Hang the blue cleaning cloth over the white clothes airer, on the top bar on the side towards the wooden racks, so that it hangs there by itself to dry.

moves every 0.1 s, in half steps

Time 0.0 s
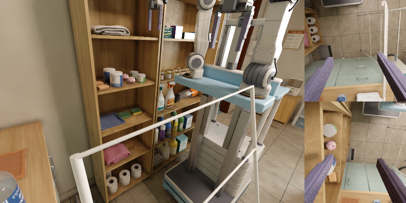C525 R501495494500600500562500421080e571455492 L560509378500600500562500421080e622455416

R500500500500500500464
R497510497502500502500 L502500498
R491524496505500505500
R482548490512500509500 L510500494
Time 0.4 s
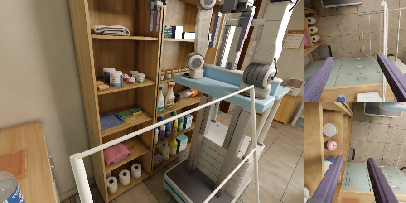C525 R501498494498600502562502421044e572455492 L561509378500600500562500421080e623455416

R474572486517500514500 L514500491
R465594482523500517500 L521500486
R459610481526500522500 L527500481
R454620478528500523500 L532500476
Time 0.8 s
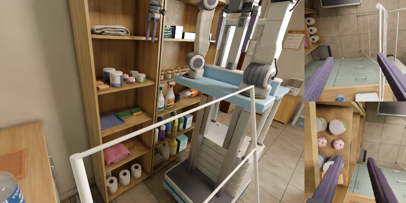C525 R495513491489598515561518423044e574455492 L564509376500600500562500421080e624455417

R452626475529498525500 L537500473
R453626473529498525500 L543498471
R453626473529498525500 L548500468
R453626473529498525500 L553500463
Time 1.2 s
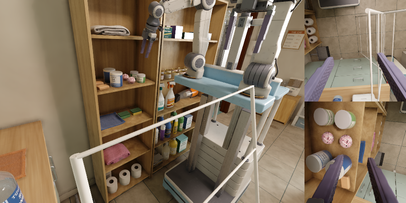C525 R487534487476592531557540428044e570454492 L571509371500600500562500421080e626455418

R453626473529500525500 L558500460
R453626473529500525500 L560500458
R453624473529500527500 L563500456
R453624473529498527500 L563500455
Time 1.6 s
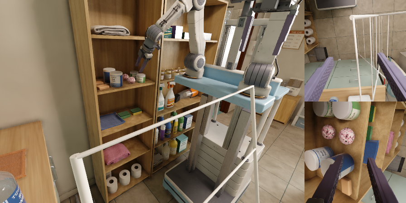C525 R479555483464581547550559437044e554457483 L581509364500600500562500421080e628454420

R453624473529498527500 L565498455
R455622474529498525500 L565498455
R453622473529500525500 L565500455
R453622473529500525500 L563500455
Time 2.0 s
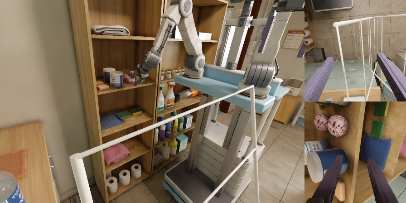C525 R471575478453566559541575449044e534468465 L592509356500600500562500421080e628454420

R453622471529500527500 L563500456
R455622472529498527500 L560500458
R455622472529498525500 L558500461
R455622472529498525500 L553500463
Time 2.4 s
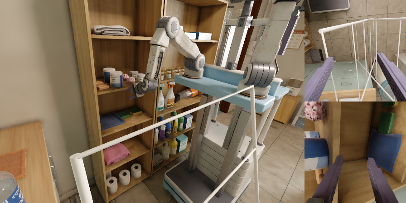C525 R464596474445547569529588463044e517492447 L602509350500600500562500421080e627454418

R455622472529498525500 L549500466
R457622470529498525500 L544500469
R457622470530498523500 L539500474
R459616473530498523500 L534500477
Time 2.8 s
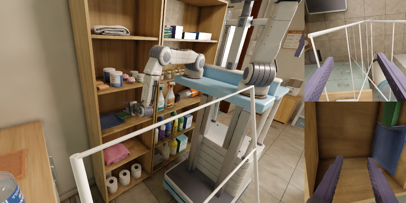C525 R456616469439527575516596479044e511524436 L609509345500600500562500421080e626455415

R462606475526498520500 L529500482
R472588479523498517500 L521500486
R477570483517498514500 L514500491
R486546489 L508500493
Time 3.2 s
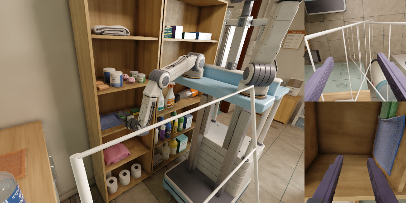C525 R451630465437510577506599492044e512554436 L612509342500600500562500421080e626455414

R491524494505500505500
hold
hold
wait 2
R500504500 L500502500
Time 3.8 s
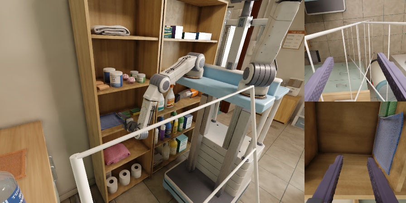C525 R451632465437508577505600493044e513560437 L613509342500600500562500421080e626455413

R500514500e500512500 L500512500e500514500
R500530500e500528500 L500528500e500530500
R500546500e500544500 L500546502e500546500
R500558500e502558500 L500560502e500552502
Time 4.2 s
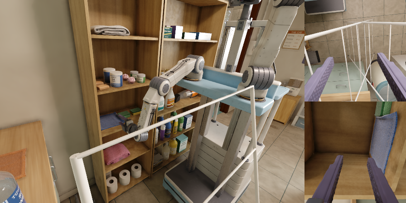C525 R450637465437509577505600493044e513564437 L613514342500600500562500421080e626458413

R500564500e503566503 L500564502e500554502
R500562500e502564502 L500562500e500554500
R500556500e500558500 L500556498e500554500
R500552500e500552500 L500554500e500554500
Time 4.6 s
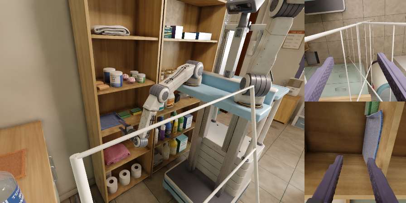C525 R451647465437508577505600493044e513575437 L613525342500600500562500421080e626467414

R500552500e500552500 L500552500e500554500
R500554500e500552500 L500552500e500554500
R500556500e500554500 L500554500e500554500
R500556500e500554500 L500554500e500554500
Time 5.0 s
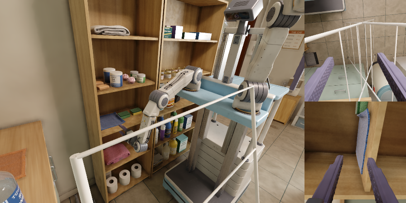C525 R451657465437509577505600493044e513583437 L613534342500600500562500421080e626476414

R500554500e500552500 L500554500e500554500
R500552500e500552500 L500552500e500554500
R500548500e498548500 L500550500e500554500
R500540500e497538497 L500542500e500554498
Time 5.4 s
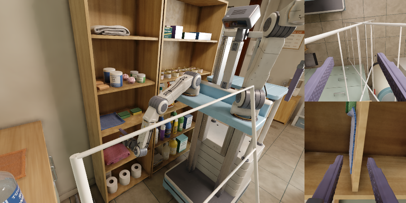C525 R451665465437509577505600493044e513592437 L613542342500600500562500421080e626485414

R500528500e497526497 L500528500e500542498
hold
hold
hold
hold
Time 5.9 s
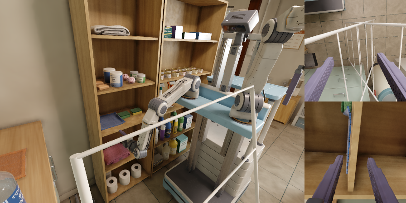C525 R450668465437509577505600493044e513595437 L613545342500600500562500421080e626490413

R491500514
R477500528
R461500549
R450502561
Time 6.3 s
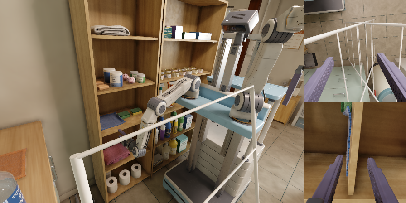C525 R448668468437509577505600493044e510595439 L613545342500600500562500421080e626490413

R443502571
R440502575
R440502577
R441502573
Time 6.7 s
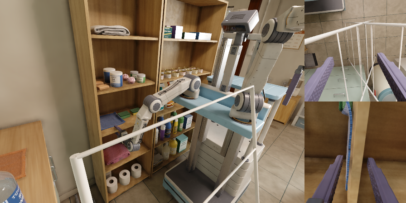C525 R438668480437508577505600493044e504596448 L613545342500600500562500421080e626490413

R449504565500498498500
R460506551
R475512531
R489518512
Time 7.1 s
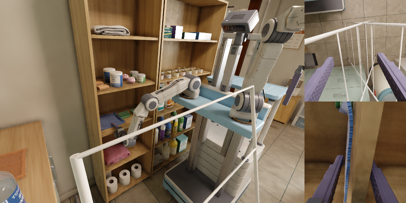C525 R430669489437509577506600493044e500597455 L613545342500600500562500421080e626490413

R506516493
R518510475 L502500500
R529504461
R537502455
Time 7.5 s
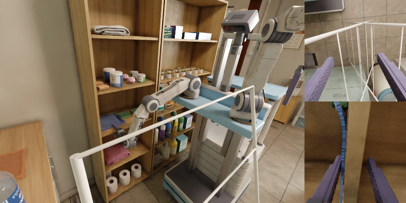C525 R432671487436509577506600494044e502600454 L613545342500600500562500421080e626490413

R539502451 L500500500
R542502450
R540502447
R540502447
